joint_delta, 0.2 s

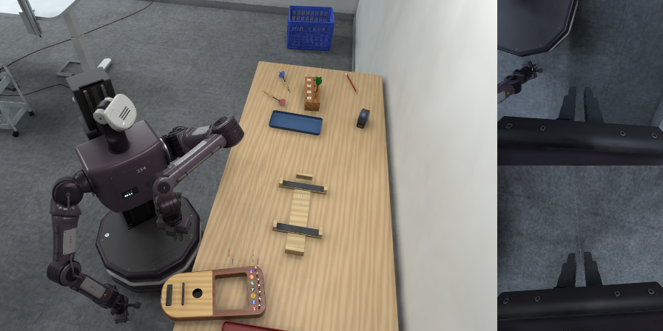R joints 36 30 -125 57 -15 -12 -119, 250 -273 34, 0 0 -100, 89 -46 0, 12. L joints 131 23 -106 120 -72 32 142, 365 44 655, 1 0 -100, 71 70 1, 12. Torso joints 312. Camera 1104 -138 1879, -55 37 -75, 56 83 1

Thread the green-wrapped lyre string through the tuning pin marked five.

R477473502445509521499500 L500500500500500499500500
